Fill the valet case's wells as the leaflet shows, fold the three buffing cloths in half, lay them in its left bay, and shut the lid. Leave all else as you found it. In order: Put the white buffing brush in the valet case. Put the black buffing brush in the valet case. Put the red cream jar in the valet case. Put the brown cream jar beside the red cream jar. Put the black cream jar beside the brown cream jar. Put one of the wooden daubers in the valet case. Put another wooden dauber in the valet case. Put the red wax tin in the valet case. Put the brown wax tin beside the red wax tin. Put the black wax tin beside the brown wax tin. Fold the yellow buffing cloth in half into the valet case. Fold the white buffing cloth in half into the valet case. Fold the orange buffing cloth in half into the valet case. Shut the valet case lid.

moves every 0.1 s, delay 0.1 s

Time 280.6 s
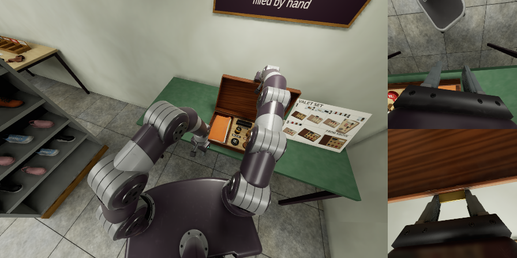C555 R610630440527567569407500537060e568578336 L509676333500600500421500561049e482562301 E492555

R497498495501500500500
R495497491
R493496486
R491495482
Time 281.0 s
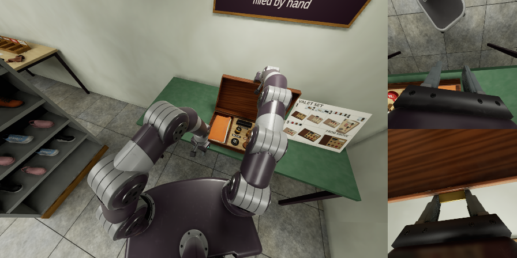C555 R610630439528566570407500537060e568575335 L509676333500600500421500561049e482562300 E492555

R489495478
R488496475
R487497472
R487498472
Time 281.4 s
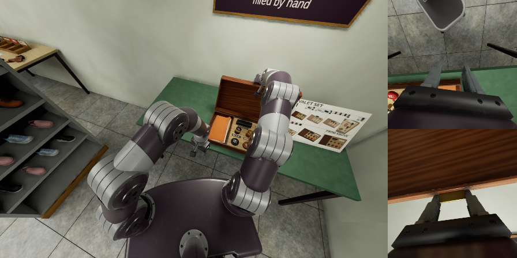C555 R606628431528565570407500537060e565566329 L508676333500600500421500561049e482562301 E492555

R487499472
R487500473
R487501473
R487503473
